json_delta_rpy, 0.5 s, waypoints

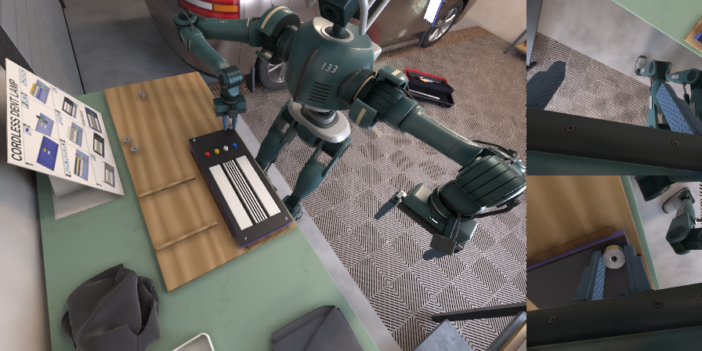R 304 -165 890, 0 0 -100, -92 39 0, 25. L 352 479 1101, 0 0 -100, 0 -100 0, 110. Base. Camera 748 365 1564, -47 -34 -82, -71 69 12

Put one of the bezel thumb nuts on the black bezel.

{"right": {"position": {"x": 0.8, "y": -0.1, "z": -6.3}, "rotation": {"roll": 0.0, "pitch": 0.0, "yaw": -18.4}, "grip": 0.00}, "left": {"position": {"x": -0.1, "y": 0.2, "z": 0.2}}}
